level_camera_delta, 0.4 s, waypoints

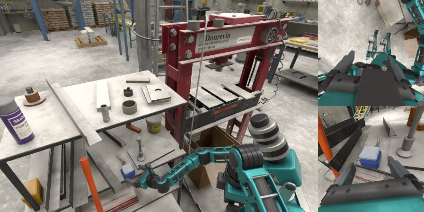R -143 863 603, -75 36 55, 59 -1 81, 94. L 209 550 282, 0 100 0, 30 0 96, 94. Camera 912, 0 56 83, 100 1 0

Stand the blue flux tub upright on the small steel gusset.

R443526540499501500500
